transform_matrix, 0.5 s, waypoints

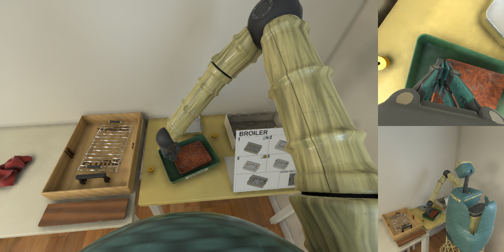R 599 50 38, 26 -2 -96, 35 -93 11, 3. Base. Head -4 47. Camera 130 -6 764, 68 -5 -73, -7 -100 0
matrix: 0.898 0.354 0.262 0.599 0.371 -0.929 -0.017 0.050 0.237 0.112 -0.965 0.038; gripper: 0.003
base: 0.000 0.000 0.000
head: -0.068 0.821

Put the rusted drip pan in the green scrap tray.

matrix: 0.898 0.354 0.261 0.600 0.371 -0.929 -0.017 0.050 0.237 0.112 -0.965 0.034; gripper: 0.015
head: -0.068 0.823
